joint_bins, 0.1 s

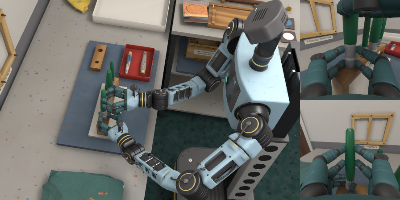R joints 14 -6 -40 96 -61 -42 148, 598 27 233, 100 9 1, 9 -100 0, 14, tips 19 -14 130, 19 16 131, -19 18 131, -19 -17 130. L joints 54 39 -89 81 56 25 96, 601 33 130, 63 -78 -1, -78 -63 -2, 17, tips 18 17 130, 19 -16 130, -19 -16 130, -19 17 130. Torso joints 678. Base. Camera 468 910 1469, -3 -59 -81, -100 -4 7

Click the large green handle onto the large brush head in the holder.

128 128 128 128 128 128 128 0 128 128 128 128 128 128 128 128 128 128 128 128 128 128 128 128 128 128 128 5 128 128 128 128 128 128 128 128 128 128 128 128 128 128 128 128
